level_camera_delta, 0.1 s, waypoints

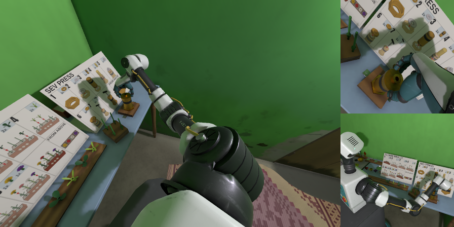R -233 497 564, 1 100 0, -100 1 -4, 53, tips 14 11 124, 24 79 125, 6 79 125, -10 40 63, -21 39 57. Base. Head -56 47. Camera 624, 5 75 66, 100 -7 0

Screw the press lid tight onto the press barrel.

R499501500500555500485t502519498i499490499m500490498r500500498l501501498 B500500500
